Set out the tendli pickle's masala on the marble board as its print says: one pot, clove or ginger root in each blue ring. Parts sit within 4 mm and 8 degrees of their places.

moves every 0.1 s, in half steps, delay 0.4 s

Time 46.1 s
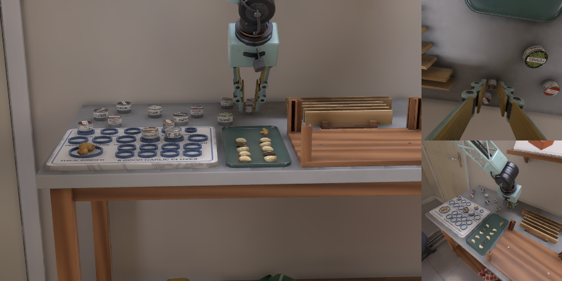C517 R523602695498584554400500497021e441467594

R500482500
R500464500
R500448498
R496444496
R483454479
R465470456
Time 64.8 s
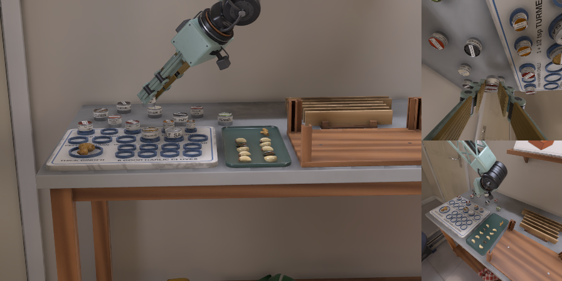C517 R457588662434569530461502408033e438453590

R462528462496482504500
R481538483
R494536496
hold
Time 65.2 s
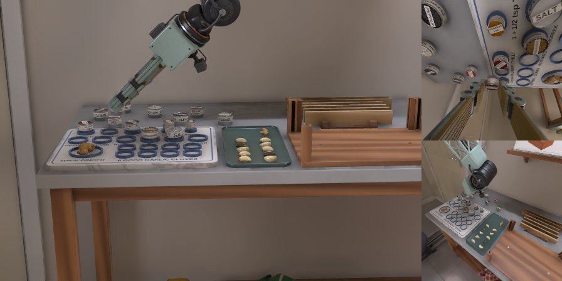C517 R442590648429569515481501402033e434446591

hold
hold
hold
R500504498
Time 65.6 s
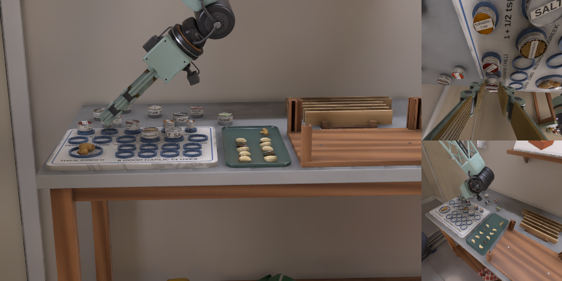C517 R439596646427568511485500401033e435451593

R502508498
R502514498
R500516500
R500512500
R500504500500500498500
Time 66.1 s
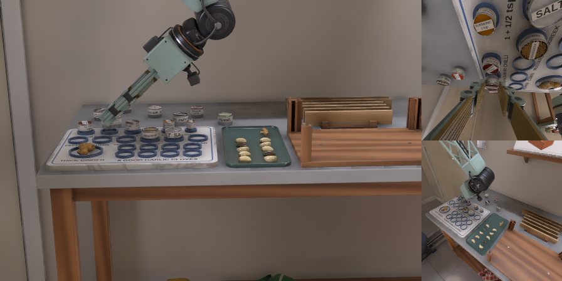C517 R439596645428568511485499401033e435451593

hold
hold
R500502500500500500513
hold
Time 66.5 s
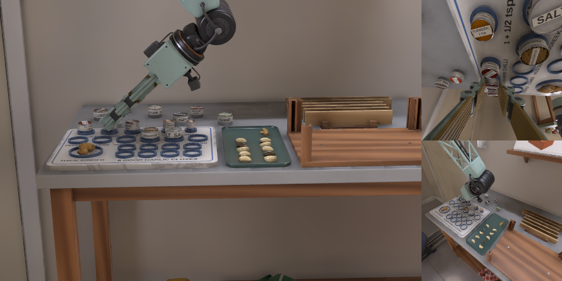C517 R440599645427568511485499401033e436453593

hold
hold
R500496500
R500480500
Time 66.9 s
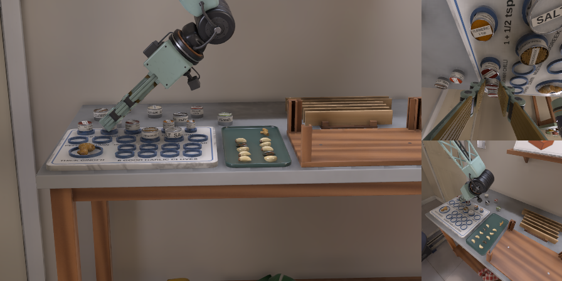C517 R439599645428568511485500401033e435452593

R500462504
R500460526500502494500
R501470554499504486500
R497482586495506478500
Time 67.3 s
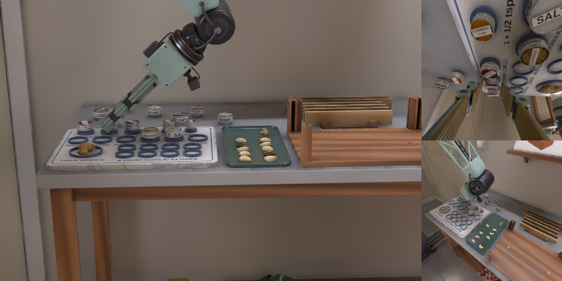C517 R439599645428568511485500401046e435452593

R498492606494508470500
R497498616492508463500
R499500616492510459500
R499500616493512457500
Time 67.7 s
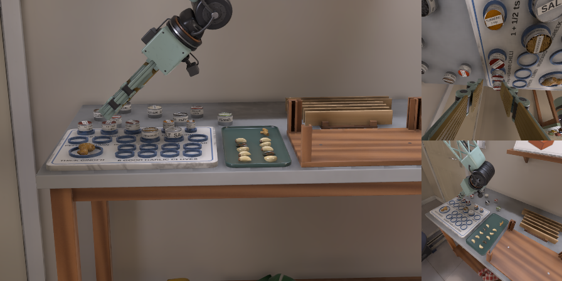C517 R439591653432573512483500401046e428444596

R499500616491512457500
R497504616490512459500
R499506614492510463500
R498512594496508470500
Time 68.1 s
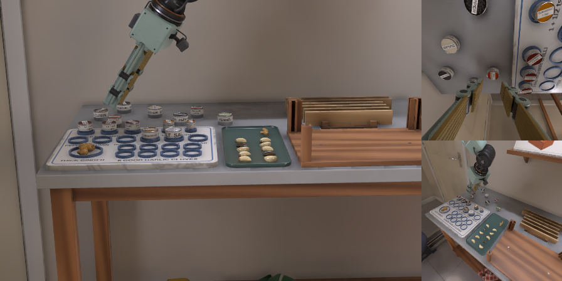C517 R439591676452587510477499403046e413437609

R500520570497506478500
R500522538
R501516514502502494500
R502508500
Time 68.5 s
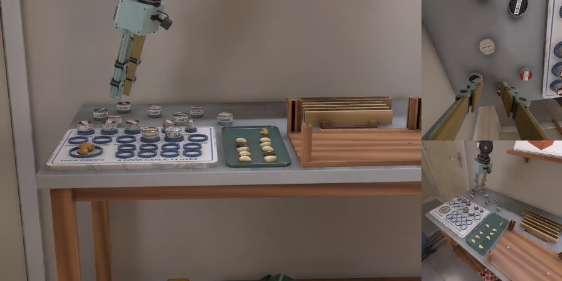C517 R438591699476597506470498404046e399438623

hold
hold
hold
R502516500
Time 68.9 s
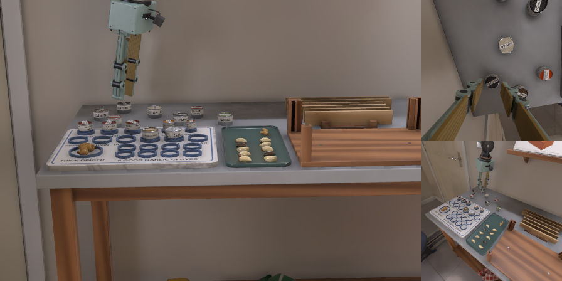C517 R438595706483598505468499405046e396440626

R502534500
R500540500
R500528500
R500514500
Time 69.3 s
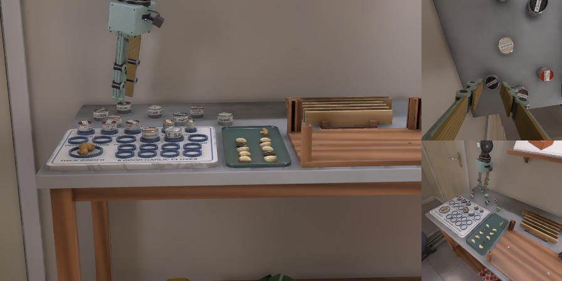C517 R438595706484598506468500405046e396441626

hold
hold
hold
R500500500500500500489
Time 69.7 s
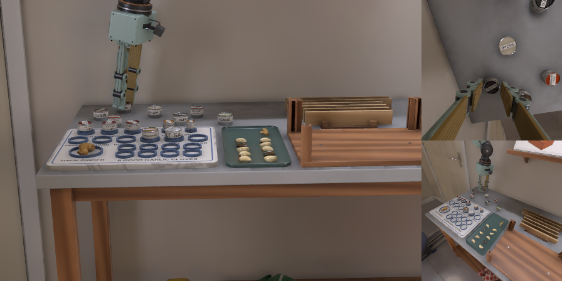C517 R438602706483598505468500405046e398445628

hold
hold
hold
R500496500
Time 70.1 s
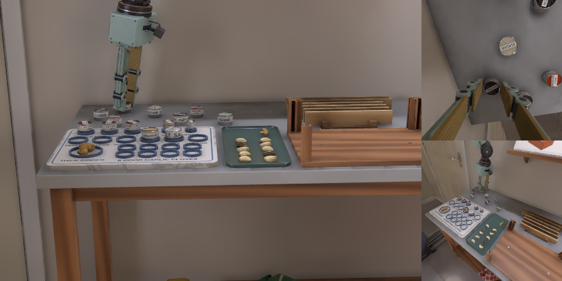C517 R438602706484598506468500405046e398444628

R500482500
R500464500
R500450500
R500446496
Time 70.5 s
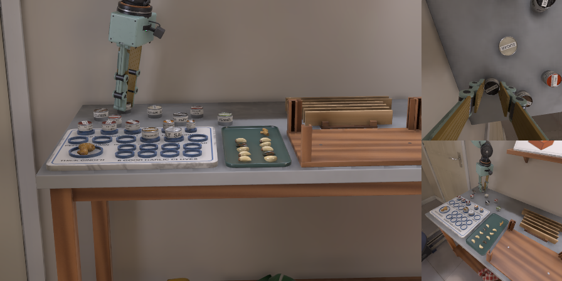C517 R438602706483598506468500405037e398444628

R503456476
R507468450
R511484423
R512490403
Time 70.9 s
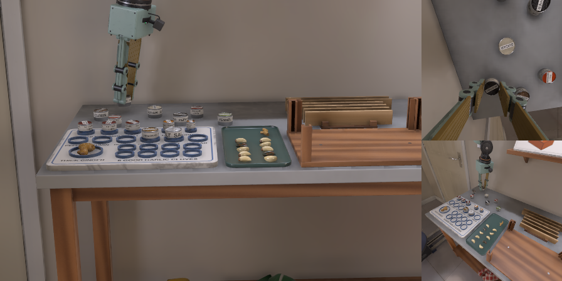C517 R438595706484598506468501405037e396438625

R514496395
R514498395
R514498395
R515500393
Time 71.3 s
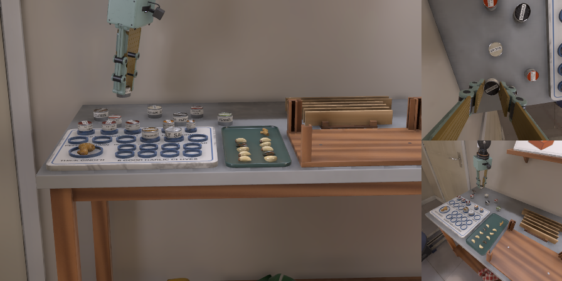C517 R439589697484599506468501405037e397431620

R514500395
R514500395
R514500395
R514500395
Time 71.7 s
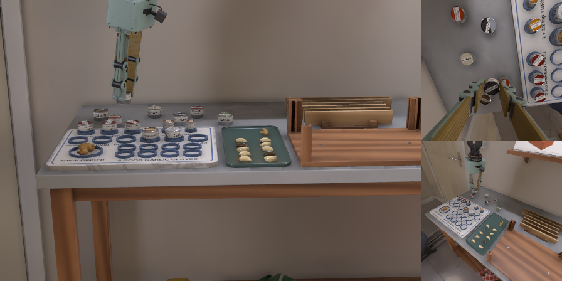C517 R443589673484598507468502405037e401419605

R514502395
R514504399
R511514415
R508522438
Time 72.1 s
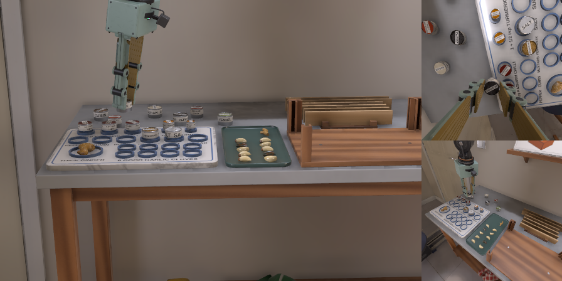C517 R446589651484598507468502405037e406412594

R504532468
R503538490
R500526500
R500512500
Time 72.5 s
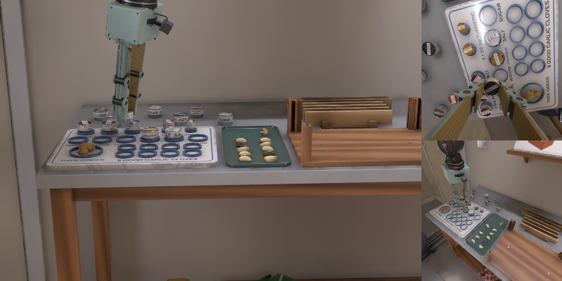C517 R449590632484598507468502405037e410410585

R500500500
hold
hold
R500502498
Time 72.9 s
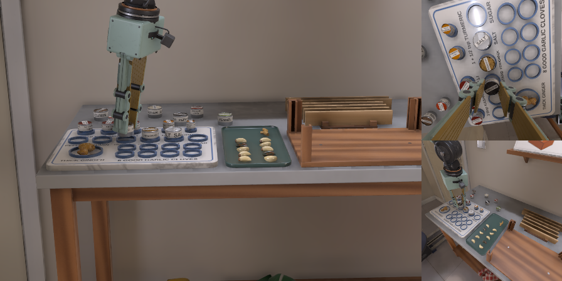C517 R449596629483598506468500405037e413413586

R502508498
R502514498
R502516500
R500510500
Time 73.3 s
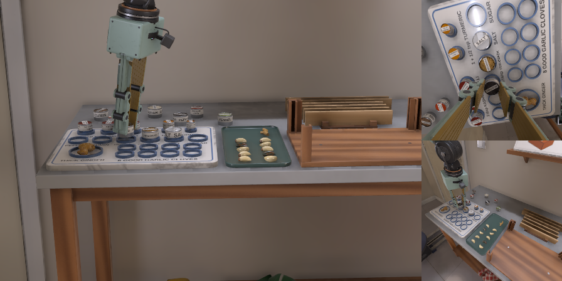C517 R449596629483598506468500405037e413413586

R500504500500500498500
hold
hold
R500500500500500500509
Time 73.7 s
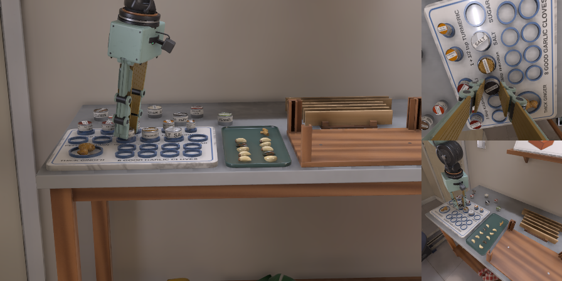C517 R449599629483598506468500405037e414415587

hold
hold
hold
R500496500
R500480500
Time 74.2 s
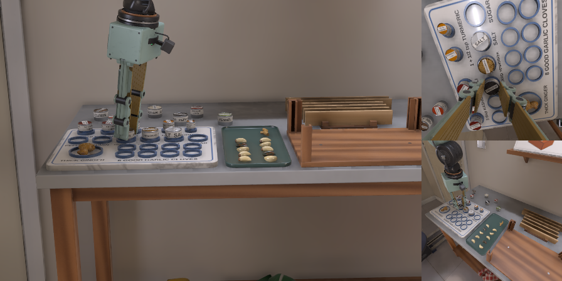C517 R449599629484599506468500405037e414415587

R502462504
R513458521498498500500
R526470542498496498500
R538486564496494496500
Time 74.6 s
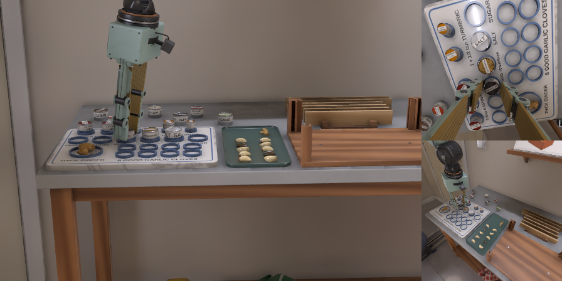C517 R449599629484599506468500405046e413414587

R547494577496492492500
R555500585497490490500
R555502587499488488500
R555502587499488488500
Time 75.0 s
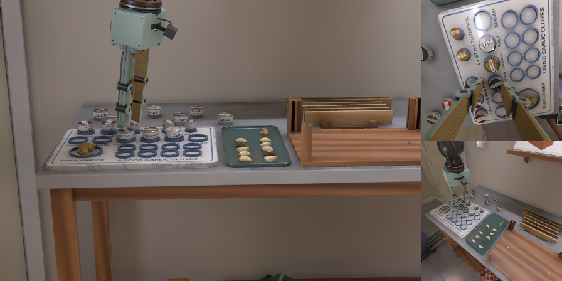C517 R453591634485599505470500405046e411413589

R555502587501490486500
R555504587501490486500
R553506583501492488500
R544514571503494490500
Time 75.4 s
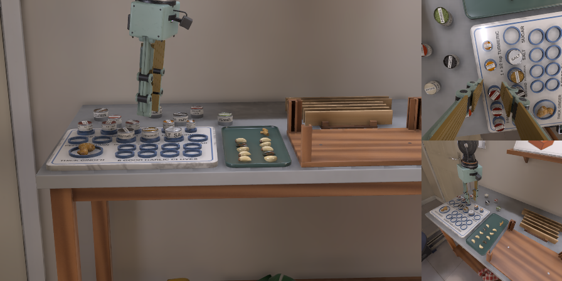C517 R464591652490600501477498403046e411422599

R533522552502494492500
R518522529
R507520512
R500512500
